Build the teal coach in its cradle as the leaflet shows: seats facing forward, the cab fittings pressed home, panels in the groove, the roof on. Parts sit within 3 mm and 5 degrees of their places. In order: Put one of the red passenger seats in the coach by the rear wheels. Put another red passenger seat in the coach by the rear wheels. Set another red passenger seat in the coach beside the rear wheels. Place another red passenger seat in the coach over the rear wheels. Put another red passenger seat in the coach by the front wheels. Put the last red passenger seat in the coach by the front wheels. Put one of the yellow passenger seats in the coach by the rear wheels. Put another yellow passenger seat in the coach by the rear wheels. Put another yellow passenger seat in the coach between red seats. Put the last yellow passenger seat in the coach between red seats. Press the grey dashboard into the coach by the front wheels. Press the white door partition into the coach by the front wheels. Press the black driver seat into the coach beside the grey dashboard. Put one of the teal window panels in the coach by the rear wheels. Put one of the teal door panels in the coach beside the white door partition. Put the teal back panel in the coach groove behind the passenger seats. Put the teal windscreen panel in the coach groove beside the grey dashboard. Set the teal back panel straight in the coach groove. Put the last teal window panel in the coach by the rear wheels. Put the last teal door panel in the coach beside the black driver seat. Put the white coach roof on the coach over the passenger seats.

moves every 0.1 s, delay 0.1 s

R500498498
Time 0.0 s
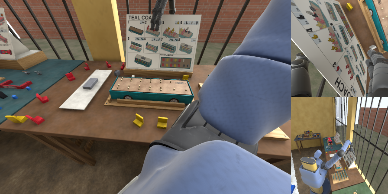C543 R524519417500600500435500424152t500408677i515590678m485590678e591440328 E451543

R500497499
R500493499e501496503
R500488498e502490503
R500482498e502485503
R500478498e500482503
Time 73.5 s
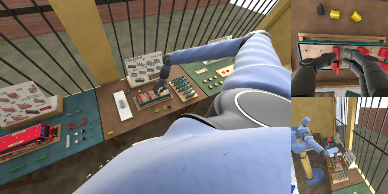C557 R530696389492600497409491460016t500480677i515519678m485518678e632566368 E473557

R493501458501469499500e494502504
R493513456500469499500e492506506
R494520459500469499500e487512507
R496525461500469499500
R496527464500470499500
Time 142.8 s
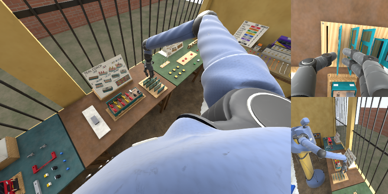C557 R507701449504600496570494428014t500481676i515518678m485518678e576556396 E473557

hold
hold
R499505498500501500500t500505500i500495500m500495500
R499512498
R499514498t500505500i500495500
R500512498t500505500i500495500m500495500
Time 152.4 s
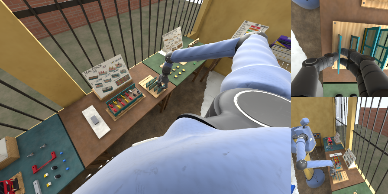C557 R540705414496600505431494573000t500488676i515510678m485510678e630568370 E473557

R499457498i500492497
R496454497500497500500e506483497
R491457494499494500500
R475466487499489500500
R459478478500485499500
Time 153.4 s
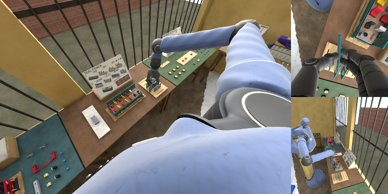C557 R510675397494600503409494541000t500488676i515509678m485510678e619559379 E473557

R447492471500483500500e455503522
R447492471500483500500e455504520
R447493470499483500500e452502519
R447493470499483500500e449500518
R447492470500482501500e448500515
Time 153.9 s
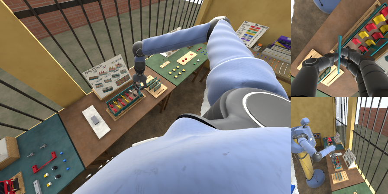C557 R481672382494600501401494510000t500488676i515509678m485510678e592560392 E473557

R447491471500483501500e447501512
R448492470500483500500e444502510
R449494470500483500500e442485509
R449493472500484501500e437464507
R449492472500484501500e438469503
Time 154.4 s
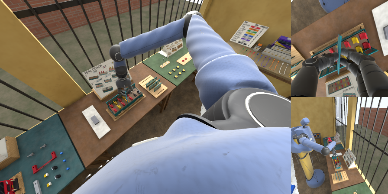C557 R452669366494600499403493477000t500488676i515509678m485510678e559557399 E473557

R448492471500483500500e441485499
R447492471499483500500e443495496
R448494471499483500500e446499494
R448495473500483501500e446498491
R452503473500484501500
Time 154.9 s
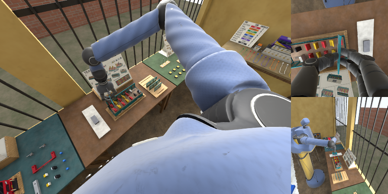C557 R423665351494600496416493446000t500488676i515509678m485510678e524546398 E473557

R469517482500487501500
R488530493500490501500
R501534502500495501500
R505533505e503522500
R506530504e503517500
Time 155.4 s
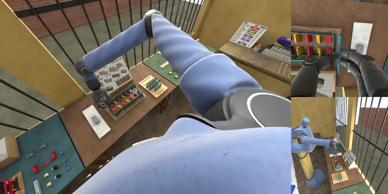C557 R413679346495600495427493432000t500488676i515509678m485510678e508554395 E473557

R504525502e504517500
R502515500
hold
hold
hold
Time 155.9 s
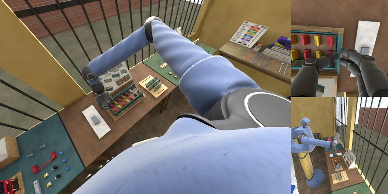C557 R415688347494600495427492432000t500488676i515509678m485510678e509561394 E473557

hold
hold
R501502502
R503504504499501501500
R502504502
R501503500499500501500
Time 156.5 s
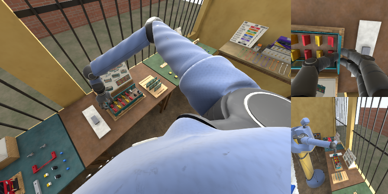C557 R416689349494600494427492433000t500488676i515509678m485510678e511562395 E473557

R499504498
R499505498
R499504498
hold
hold
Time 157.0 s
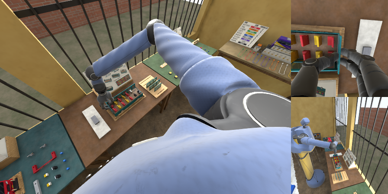C557 R415691349493600493427490433000t500488676i515509678m485510678e512564395 E473557

R501500498
hold
hold
hold
hold
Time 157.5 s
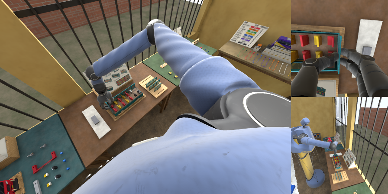C557 R415691349493600493427490433000t500488675i515509678m485510678e512564395 E473557

R500495497
R500490497
R500492499
hold
R500499499
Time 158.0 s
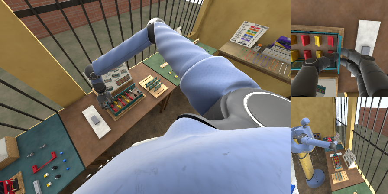C557 R416689349493600493427490433000t500488676i515509678m485510678e513563395 E473557

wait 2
R500501498501500500500
R500503498
R500505498
R500505499
R500503499
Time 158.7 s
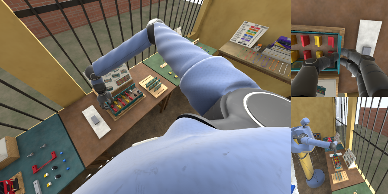C557 R416691349493600494427491433000t500488676i515509678m485510678e512564395 E473557

hold
hold
hold
R500494498
R500490498
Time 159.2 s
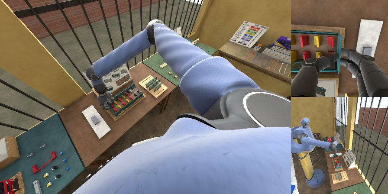C557 R416692349493600494427491433000t500488676i515509678m485510678e512564395 E473557

R499492498
hold
hold
hold
hold
R500501500501500501500
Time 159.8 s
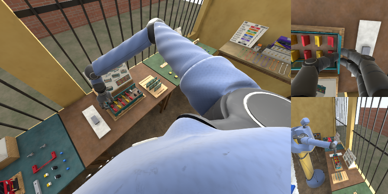C557 R416689349493600494427491433000t500488676i515509678m485510678e513563395 E473557

R501504500
R501506499e501503500
R500506499
hold
hold
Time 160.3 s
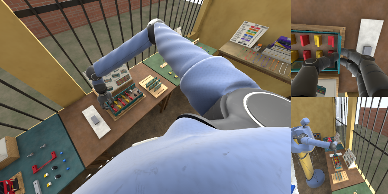C557 R416692350492600495427490432000t500488675i515509677m485510678e513564395 E473557

Rt500509497m500491496
hold
hold
R500496498
R500491497
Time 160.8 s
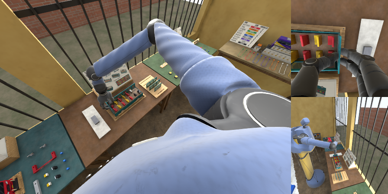C557 R416691350492600495427490432000t500488676i515509678m485510678e513564395 E473557

R500492498
hold
hold
R499502497501500500500
R499505496502499499500
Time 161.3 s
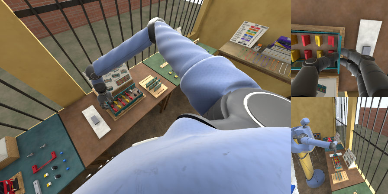C557 R416689349492600495427491432000t500488676i515510678m485510678e513562395 E473557

R499506497
R499506498
hold
hold
hold
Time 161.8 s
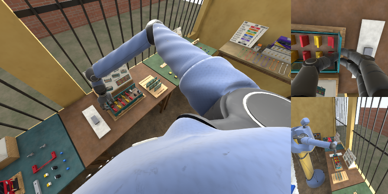C557 R416692349493600496427492432000t500488676i515509678m485510678e511564395 E473557

hold
R499494499
R499490499
R500491499
hold
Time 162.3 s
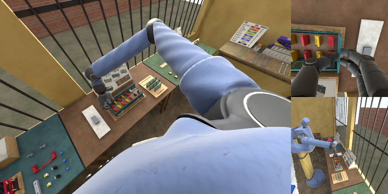C557 R416690349493600496427492432000t500488676i515509678m485510678e512563395 E473557

hold
hold
hold
R497499495503500503500
R496499493506500506500
R497498495505500504500
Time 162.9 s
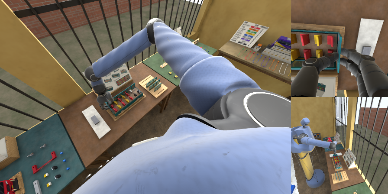C557 R415690348490599499428492431000t500488676i515509678m485510678e512563395 E473557

R499498497
Re500499500
hold
R499499499
hold
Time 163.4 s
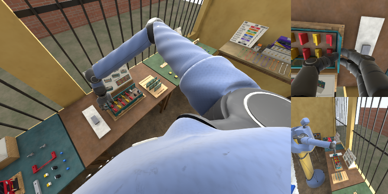C557 R415690347487599502428492431000t500488676i515509678m485510678e512562395 E473557

hold
hold
R500500499
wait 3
R503497501
R506497503500500501500
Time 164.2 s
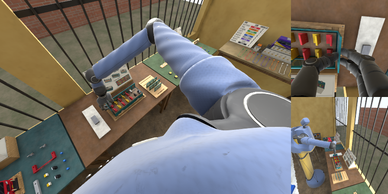C557 R415690348487599502428492431000t500488676i515509678m485510678e512563395 E473557

R504499502
R501502500
R499504498
R499506498
hold
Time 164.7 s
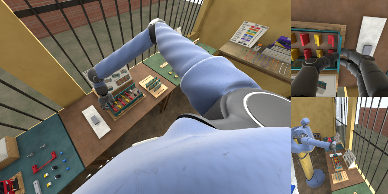C557 R416691349486599502428492431000t500488676i515509678m485510678e514564396 E473557

hold
hold
R500505499t500505498i500496499m500496499
R500510499t500499500i500499500m500499500
R500508498t500498500i500501500m500501500
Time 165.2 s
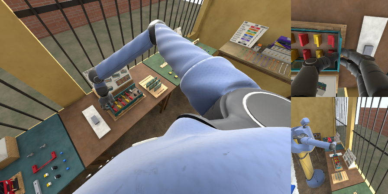C557 R416692349486599502428492431000t500488676i515509678m485510678e514565396 E473557

Rt500497500i500503500m500503500
Rt500497500i500504500m500504500
Rt500496500i500506500m500506500
hold
hold
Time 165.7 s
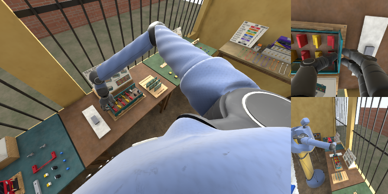C557 R417695349486599502428492431010t500482676i515515678m485515678e514566395 E473557

R501485499t500499500i500502500m500502500e503489502
R505473502500503500500t500499500e508480504
R520475512499509499500i500501500e525483507
R537485522499515499500e543491509
R547495529499518499500e552498508
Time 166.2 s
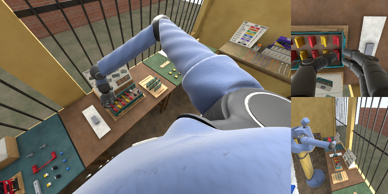C557 R421687351487599503423492436014t500481676i515518678m485518678e520560397 E473557

R552502533499519498500i500485496e554500506
R551505533499519498500i500496499e556503504
R550505531499519499500e554503500
R549506530499520499500e556501499
R549505529499519499500e554502496
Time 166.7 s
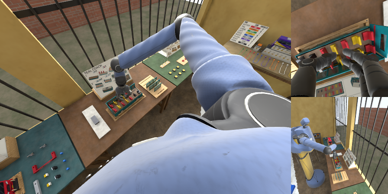C557 R448688369490599505406492468015t500481676i515518678m485518678e549560399 E473557

R550505530499519499500e556502494
R550505531499519499500e555501492
R550505531499519499500e553501490
R550505531499519499500e550501488
R550506531499519499500e548503486
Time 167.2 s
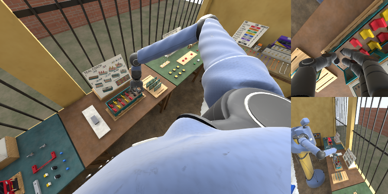C557 R479691388493600505401492509015t500481676i515518678m485518678e579559396 E473557

R548505530499519500500e546503484
R549505530499519500500e542500484
R549505531500519500500
R549505531500519500500
R550504531499518500500e534500483
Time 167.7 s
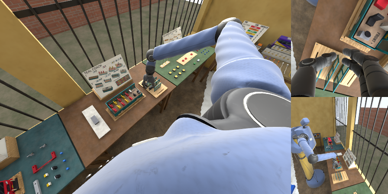C557 R507695406495600505411493544015t500481676i515518678m485518678e604560387 E473557

R550505531499519500500e532500483
R546505529500518500500e528503484
R535508521500514500500e518504489
R522509513500510500500e509505494
R511506506500505500500e504504497
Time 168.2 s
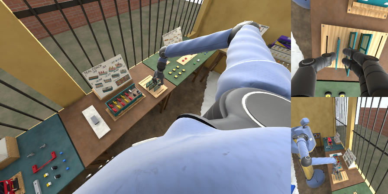C557 R530700421496600504429494570015t500481676i515518678m485518678e619561378 E473557

Re500501500
hold
hold
hold
hold
R499506499500501500500t500505500i500495500m500495500
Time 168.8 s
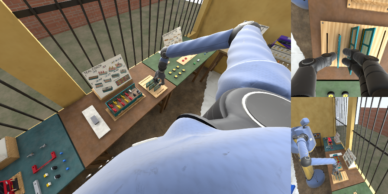C557 R532701423496600504431494572015t500481676i515518678m485518678e621561378 E473557

R499512499
R499514499t500505500i500495500m500495500
R500512499t500505500i500495500m500495500
R501507499t500505500i500495500m500495500
R500500499t500502500i500495500m500495500
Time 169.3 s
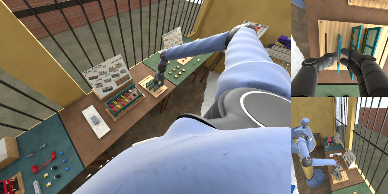C557 R532707423496600504431494572003t500487676i515512678m485512678e619564378 E473557

Rt500502499i500498499m500498499
R499496498t500507496i500495497m500495497
R499486499t500512494i500493496m500493496
R500473499i500492496m500492496
R500462499
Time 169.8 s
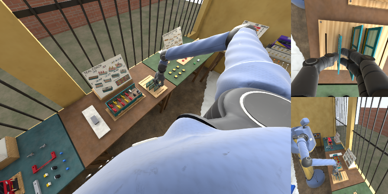C557 R532705423496600504431494572000t500488676i515510678m485510678e619563378 E473557

R499458497i500492497m500492497e507482497
R496458497500496499500
R490460497500490499500
R480468495500481500500
R472478492499474500500
